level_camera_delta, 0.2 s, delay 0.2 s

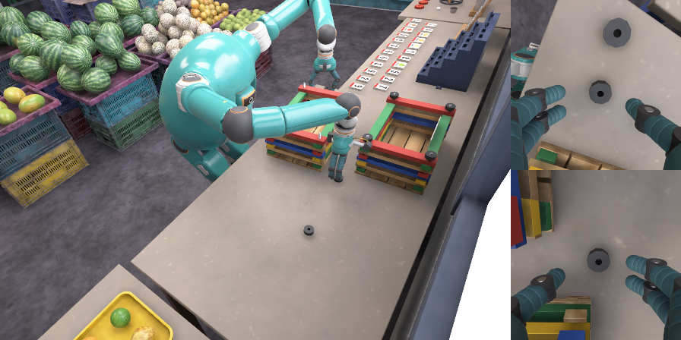R 199 731 735, -1 100 -1, -45 -1 -89, 62, tips 0 -41 146, 12 39 146, -12 39 146. L 223 730 1233, -1 100 0, 99 1 -17, 61, tips 0 40 145, 12 -39 146, -12 -39 146. Base. Camera 1585, -7 69 72, 99 10 0

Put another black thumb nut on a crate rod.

R500503500500500500498t500502499i500498500m500498500 L500501500500499500499t500498500i500502500m500502500
